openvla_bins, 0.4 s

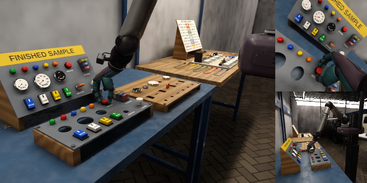R -123 31 809, 5 96 27, -82 -12 56, 26, tips 15 25 124, 24 66 125, 7 65 126, -10 42 56, -22 41 51. Base. Camera 335, 4 -94 -33

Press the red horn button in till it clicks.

123 114 126 132 126 133 99 128 127 128 128 130 128 128 130 127 128 126 132 128 127 131 128 128 128
